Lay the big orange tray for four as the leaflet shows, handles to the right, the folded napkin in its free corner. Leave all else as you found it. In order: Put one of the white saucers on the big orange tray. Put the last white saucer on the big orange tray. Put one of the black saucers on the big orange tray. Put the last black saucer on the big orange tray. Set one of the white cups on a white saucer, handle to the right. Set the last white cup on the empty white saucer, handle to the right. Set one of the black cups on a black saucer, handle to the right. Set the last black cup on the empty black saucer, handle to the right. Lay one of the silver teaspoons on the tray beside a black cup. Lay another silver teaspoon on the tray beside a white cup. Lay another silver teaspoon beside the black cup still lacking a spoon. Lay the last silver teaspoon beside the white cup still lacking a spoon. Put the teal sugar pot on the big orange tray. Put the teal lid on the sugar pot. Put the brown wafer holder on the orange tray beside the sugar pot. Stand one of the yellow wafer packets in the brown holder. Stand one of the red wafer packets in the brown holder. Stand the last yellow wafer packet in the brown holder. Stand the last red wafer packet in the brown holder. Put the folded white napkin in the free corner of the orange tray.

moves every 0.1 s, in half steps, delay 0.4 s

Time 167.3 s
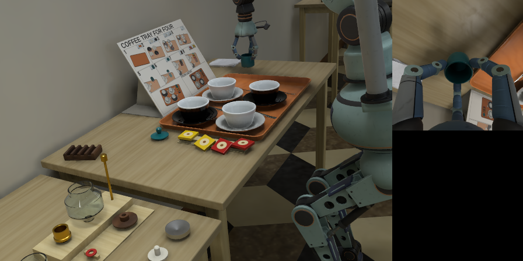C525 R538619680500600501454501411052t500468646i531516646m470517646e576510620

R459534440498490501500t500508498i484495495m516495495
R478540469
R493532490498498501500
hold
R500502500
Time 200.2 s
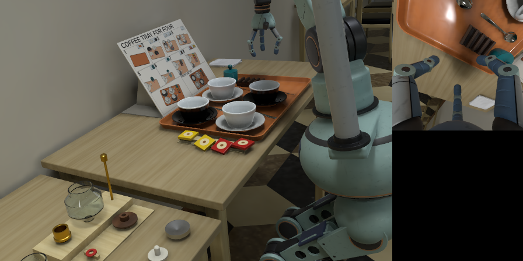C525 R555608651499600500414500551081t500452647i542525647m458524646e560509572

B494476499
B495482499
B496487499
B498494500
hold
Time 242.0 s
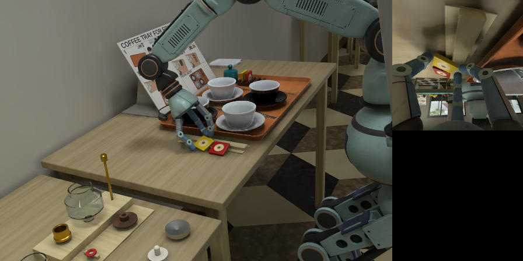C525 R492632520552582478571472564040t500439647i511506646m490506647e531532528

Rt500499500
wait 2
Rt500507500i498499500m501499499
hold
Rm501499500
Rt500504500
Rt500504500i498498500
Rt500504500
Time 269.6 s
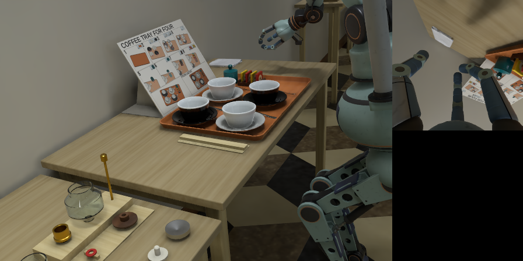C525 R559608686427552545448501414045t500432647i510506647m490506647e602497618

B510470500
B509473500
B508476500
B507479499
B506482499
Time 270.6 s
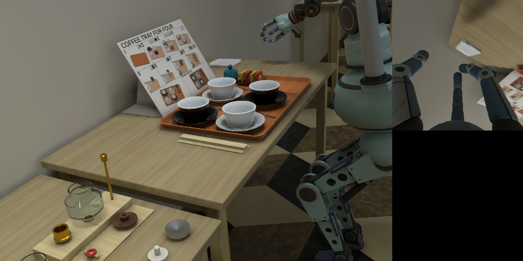C525 R565608717427552545448501415045t500432647i510506647m490506647e608498651

hold
hold
hold
hold
hold
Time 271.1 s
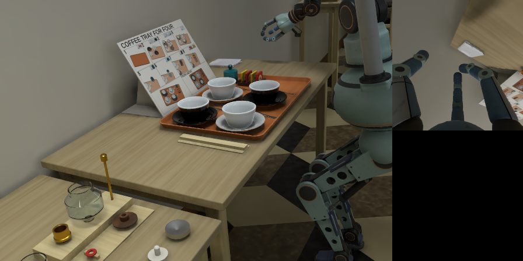C525 R566608720427552545448501415045t500432647i510506647m490506647e609498655

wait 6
R493502504516482492500
R485504505533462481500
R479508508552442474500
R474508511564428471500
R477508512559434475500
R482504509549446482500
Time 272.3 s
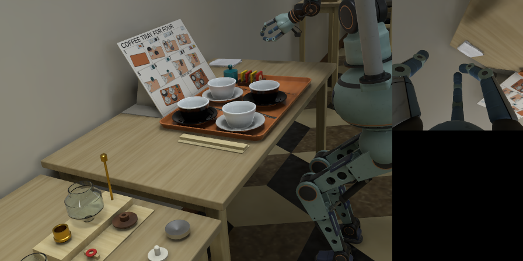C525 R565608721426551544453507412045t500432647i510506647m490506647e609498656

R485504505544452485500
R485504505545454487500
R484506508546454489500
R482506509544452489500
R483506506544450489500
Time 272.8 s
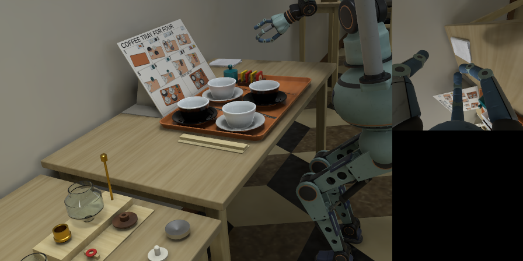C525 R559610722419552527507554416045t500432647i510506647m490506647e609503662

R483504506547452490500
R483504506547450492500
R482504509547450495500
R482504509547450495500
R483504506548448494500
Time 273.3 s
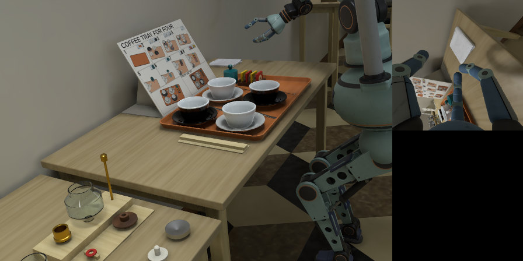C525 R554611724417554512545579458045t500432647i510506647m490506647e608507667

R483504506547448495500
R481504507546446498500
R482504509546448498500
R482504509546448498500
R481504507546446498500
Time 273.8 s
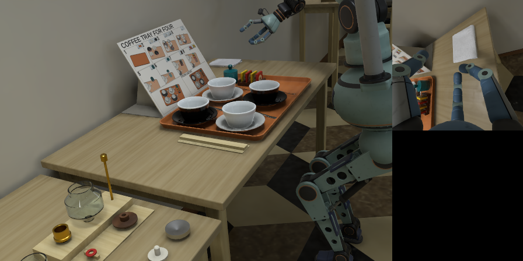C525 R549612725419559496556579527045t500432647i510506647m490506647e606512670

R481504507545444500500
R481504507543444501500
R481504507542444499500
R481502507542442499500
R481504507541442502500
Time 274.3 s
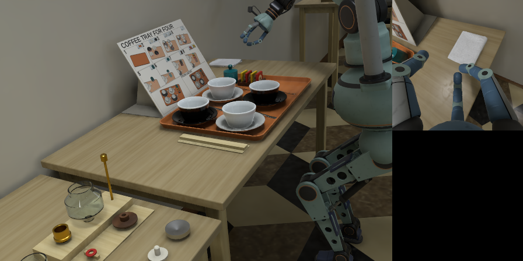C525 R544614727427566484529552580045t500432647i510506647m490506647e602517673

R480504505541442502500
R480504505540442500500
R481504507538440501500
R481504507537440502500
R481504507536440500500
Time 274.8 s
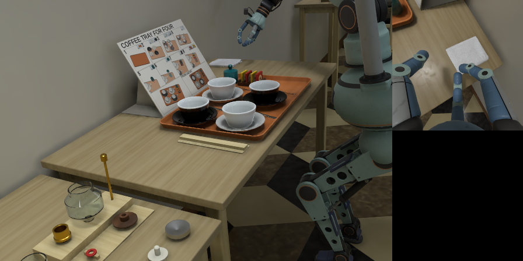C525 R539615729438574475479515597045t500432647i510506647m490506647e598522675

R480504505534440501500
R480504505531440500500
R480502505531438500500
R480504505530438498500
R479504503530438498500
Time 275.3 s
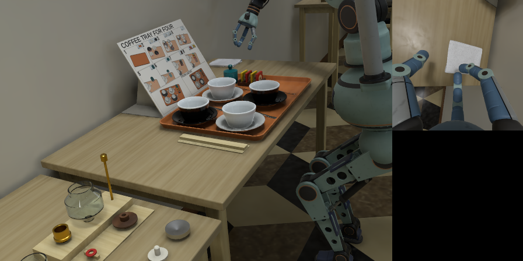C525 R534616730453584473429482568045t500432647i510506647m490506647e593526675

R480502505528438497500
R480502505525438497500
R480506505523440497500
R479504503525436497500
R476506505528420493500
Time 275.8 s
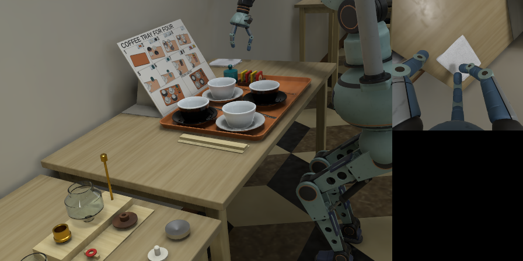C525 R529618732469592476405470510045t500432647i510506647m490506647e587531675

R470506508530410489500
R472506507525420488500
R481504503517440489500
R490502503509468496500
hold
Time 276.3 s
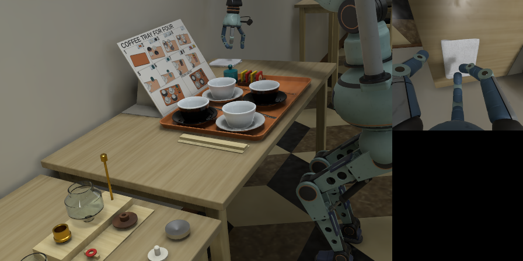C525 R525619733483597483416477451045t500432647i510506647m490506647e580537673

R500500500500500500500
hold
hold
hold
R499512498t500501500
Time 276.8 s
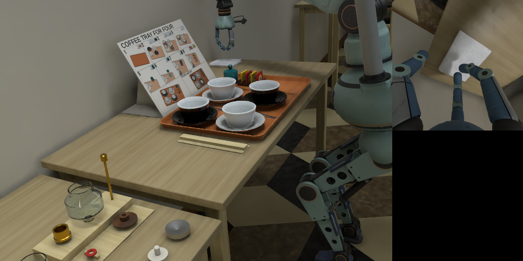C525 R520620735497600495454494412045t500432647i510506647m490506647e574541671

R497528495500502500500
R496542493
R496550493500502500500
R498544496
R499536498
R500526500
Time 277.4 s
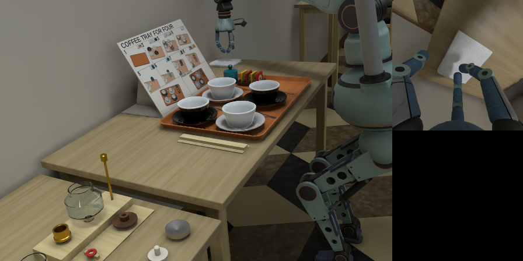C525 R520624734497600495453494412045t500432647i510506647m490506647e574542671

R500518500
R500510500
hold
hold
hold
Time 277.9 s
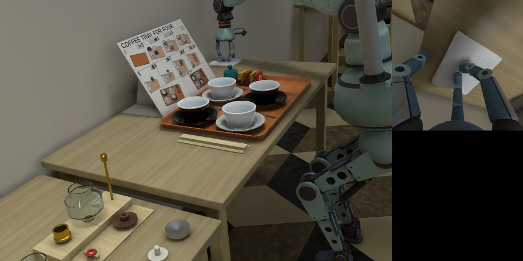C525 R519634733497600494452494412045t500433647i510506647m490506647e573546672

hold
Rt500513500i495497500m504497500
R500502500
R500504500t500511500i495497500m504497500
Rt500507500i495497500m505497500
Rt500505500i494497500m505497500
Rt500505500i494497499m506497500
R500504500t500505500m506497499
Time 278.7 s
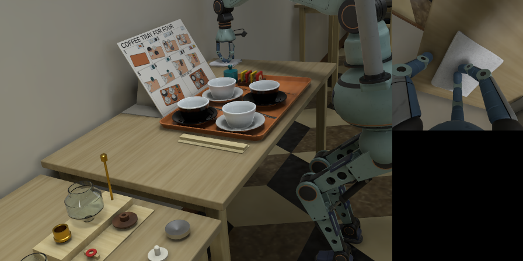C525 R519635733497600495452494412034t500442647i508504647m492505647e573547672

Rt500505500
Rt500505500
Rt500505500
R503504501t500505500
Rt500505500
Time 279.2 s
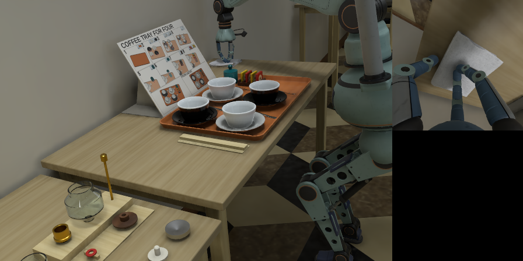C525 R519635733497600495452494412024t500451647i506502649m495502649e573547672

R500504500t500505500
Rt500505500
Rt500506500
Rt500506500
Rt500506500
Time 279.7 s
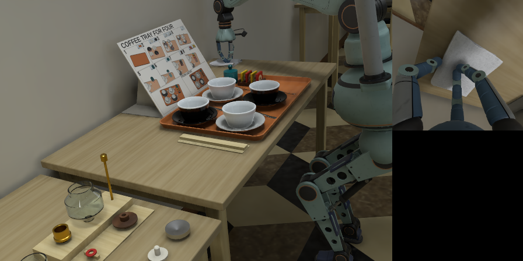C525 R519635733497600495452494412020t500458647i506501649m495501649e573546672

Rt500506500
Rt500506500
Rt500506500
Rt500506500
Rt500506500
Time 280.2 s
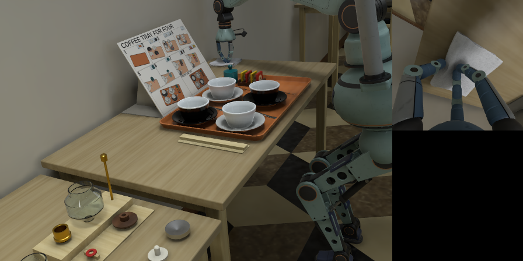C525 R519635733497600495452494412014t500466647i506501649m495501649e573547672

Rt500507499
Rt500507499
Rt500507499
Rt500506499
Rt500506499
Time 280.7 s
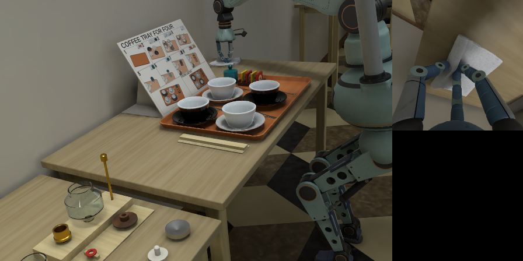C525 R519635733497600495452494412009t500474647i506501649m494501649e573547672

R500504500t500504498i490496495m510496495
Rt500509496i483492490m516492490
R500504500t500514493i478489485m522489485
Ri477489485m522489485
Rm522490485
hold
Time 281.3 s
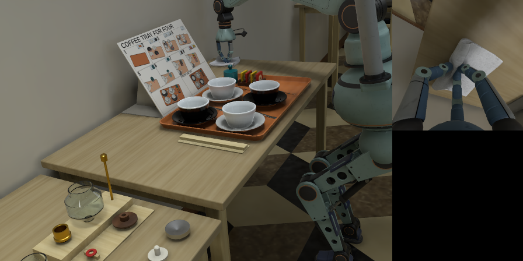C525 R519635733497600495452494412004t500481647i506501649m495501649e573547672

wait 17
R500480500
R500456500
R500428500
R501408497
R505414488
R509432473
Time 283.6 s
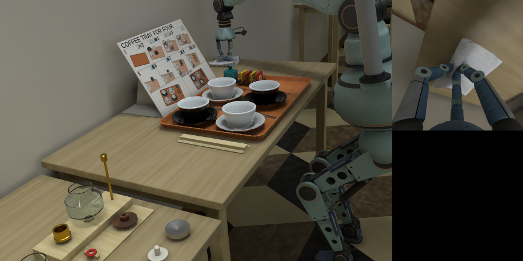C525 R519632733497600495452494412003t500482646i505500649m495500649e573546671

R518448442
R530462412
R539468394
R541472388
R539478389
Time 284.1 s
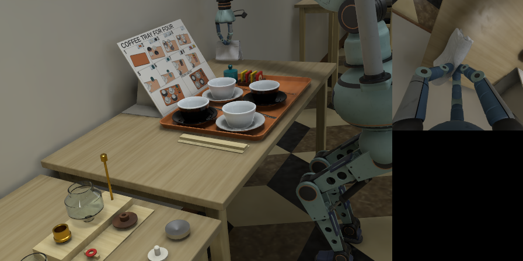C525 R521611729497600495452494412003t500482646i505500649m495500649e575533667

R538478387
R540478387
R540476387
R539478389
R538478387
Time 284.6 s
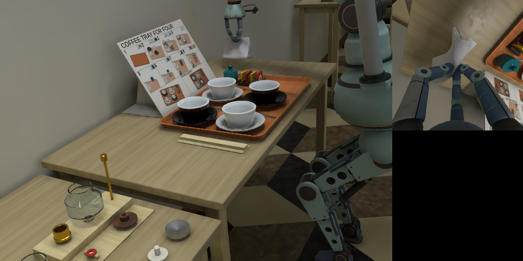C525 R531604699497600495452494413003t500482646i505500649m495500649e584504647

R538476387
R538476387
R538478387
R538478387
R540478387
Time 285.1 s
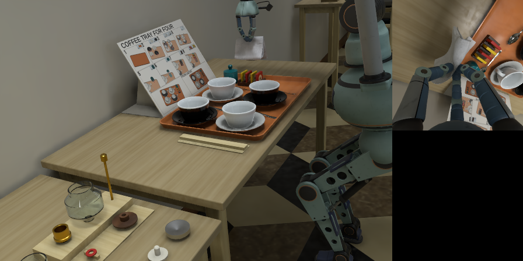C525 R542598668497600495452494413003t500482646i505500649m495500649e598488627

R540482387498500501500
R538494387
R535512391
R527542411
R519566435
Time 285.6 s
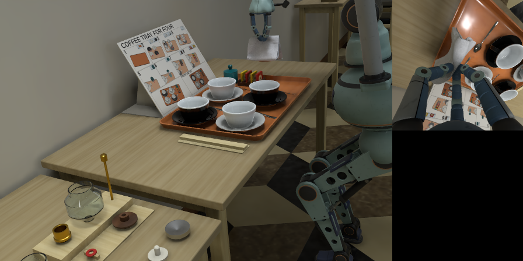C525 R553592637497600496452495413003t500482646i505500649m495500649e617480611

R509564464
R504548485
R501526497
R500508500
hold
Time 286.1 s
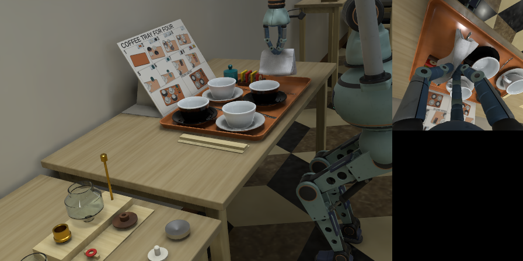C525 R562602614497600495452495413003t500482646i505500649m495500649e626479609

hold
R500500500
hold
hold
hold
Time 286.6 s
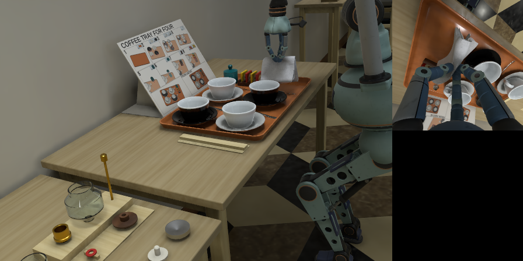C525 R562606613497600495451494413003t500482646i505500649m495500649e621479610

hold
hold
hold
hold
hold
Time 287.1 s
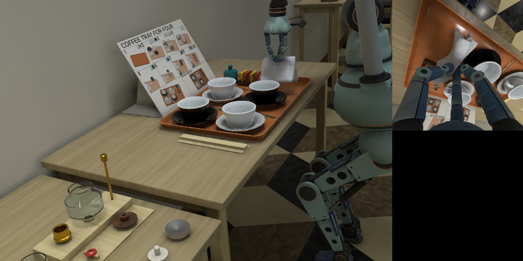C525 R562606613497600495451494413003t500482646i505500649m495500649e621479610

hold
hold
hold
hold
hold
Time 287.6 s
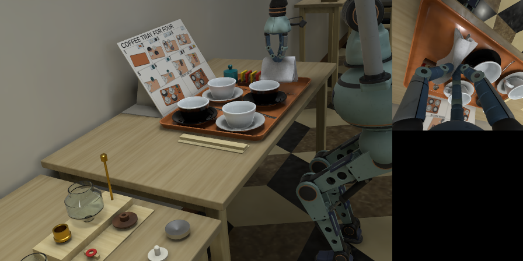C525 R562606613497600495451494413003t500482646i505500649m495500649e621479610

hold
R499512498499500498500
R501524497498500496500
R506536508496500493500
R512542521496500493500
R520540537496500493500
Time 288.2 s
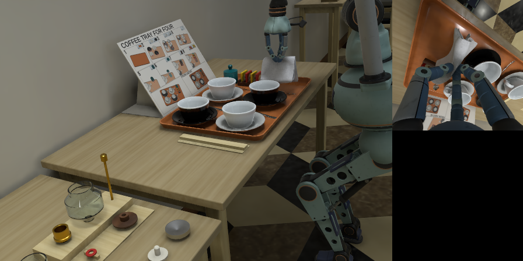C525 R562606613497600495451494413003t500482646i505500649m495500649e621479610

R526534548496500491500
R527536547496500491500
R523544542496500493500
R519548535497500495500
R516546528500500496500
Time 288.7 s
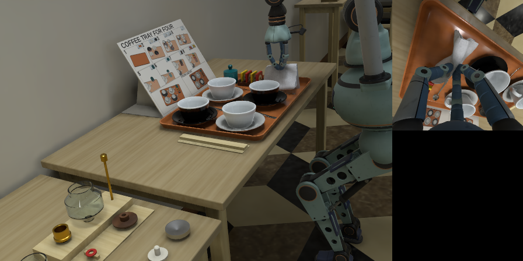C525 R564616617503600492451494413003t500482646i505500649m495500649e610481613

R512538521501500497500
R506528513
R504520507
R503516505
hold
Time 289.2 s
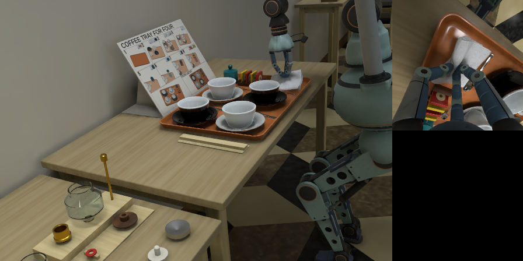C525 R571628628509599488451494413003t500482646i505500649m495500649e597486620

R500504500
hold
hold
hold
hold
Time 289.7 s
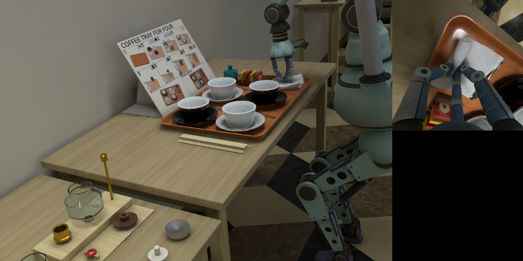C525 R572633630509599488451494413002t500482646i505500649m495500649e592489624

hold
Ri478491485m521491486
Rt500507497i488496491m511496491
Rt500498500i506506497m494506497
Rt500492501i517512498m483512498
Rt500491501i518513499m482513499
Ri514509500m486509501
Ri506504500
Rm498501500
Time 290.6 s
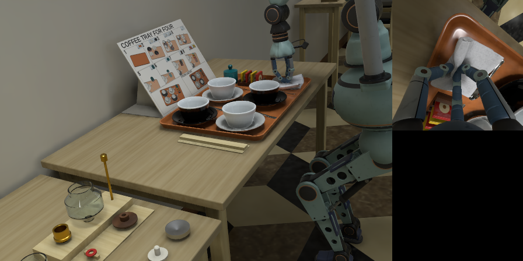C525 R572633630509599488451494413006t500482646i507503647m493503646e592489624

R500494500
R500468500
R501444502
R501438502
R500446500
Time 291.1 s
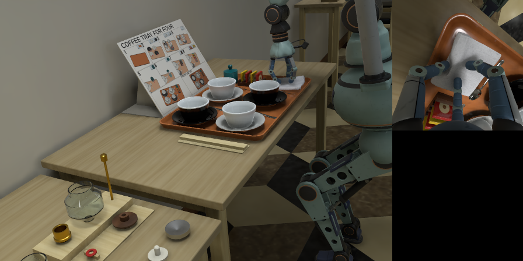C525 R572633630509599488451494413037t500474647i523513646m477513646e592490624

R500470500
R500492500
hold
hold
R506490513501500502500t500493500i506504500m494504500
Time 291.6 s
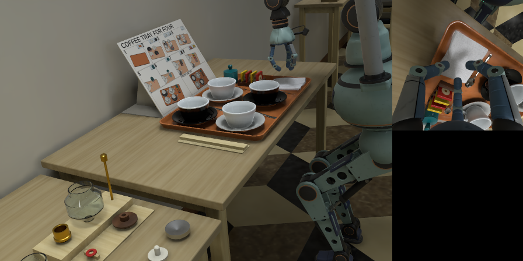C525 R572619630509599489451494413037t500474647i523513646m477513646e604483617

R513478527504500503500t500481500i517510500m483509500
R525464541506500504500
R531454554507500505500i511506500m489506500
R535450563507500505500
R538448564509500505500
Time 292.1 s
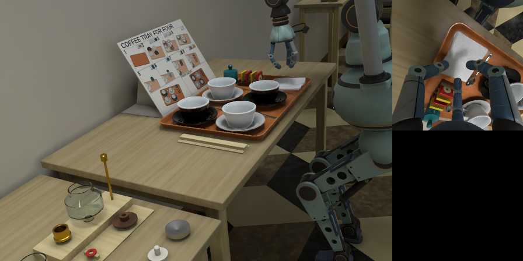C525 R573618632508599489451494413043t500470647i525515646m475515646e607482616

R537450562509500505500
R533454557509500505500
R524464544
R517474530504500500500
R510488515
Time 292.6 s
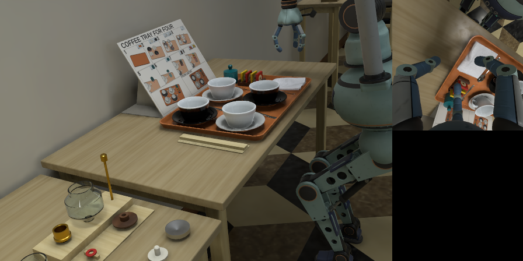C525 R581606646503600495451497413074t500455647i539522646m461522646e619479608

hold
hold
hold
hold
hold
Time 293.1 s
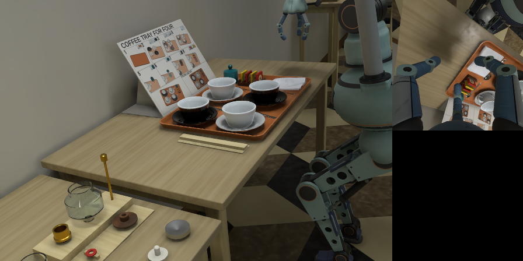C525 R587598656500600499451499413074t500455647i539522646m461522646e623479602

hold
hold
hold
hold
hold
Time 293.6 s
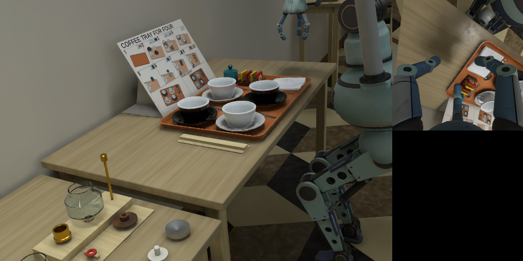C525 R587598656501600499451500413074t500455647i539522646m461522646e623479602

hold
hold
hold
hold
hold
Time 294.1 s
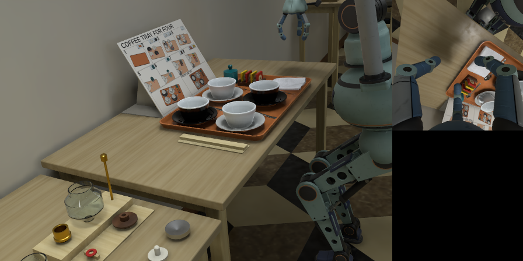C525 R587598656501600499451500413074t500455647i539522646m461522646e623479602

done
